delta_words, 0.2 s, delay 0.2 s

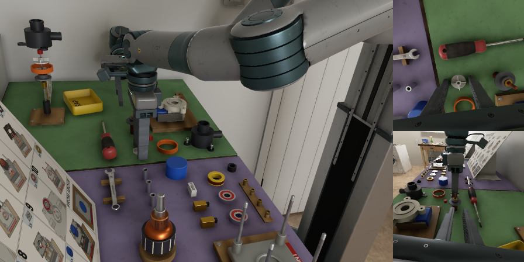R -160 419 909, 23 43 -87, -97 8 -22, 22. L -96 472 745, 0 100 0, -30 0 95, 52. Base. Camera 484, 5 48 88, 100 -10 0

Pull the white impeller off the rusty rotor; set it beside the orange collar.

R left 35 up 7 away 66 tipaway 19 cw 19 tipright 8 L left 1 up 18 away 2 tipaway 0 close 14 B500500500
